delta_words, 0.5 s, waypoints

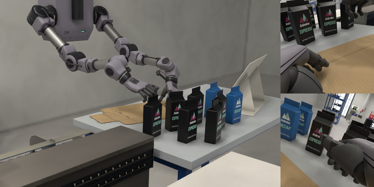R 46 468 1730, 38 92 12, 78 -25 -58, 0, tips 64 95 80, 24 80 105, 5 84 111, -14 79 106, -33 70 93. L 136 534 1914, -42 86 -28, -38 12 92, 96, tips 16 13 123, 26 -104 125, 5 -107 125, -16 -107 122, -40 -102 103. Base. Camera 1354, 1 24 97, 100 -3 0

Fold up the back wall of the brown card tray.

R right 0t500501500i499485491m500483490r501483490l502486490 L left 43 down 6 away 40 ccw 5 close 1t493492502i500498500m500500501r500501501l500500500 B500500500
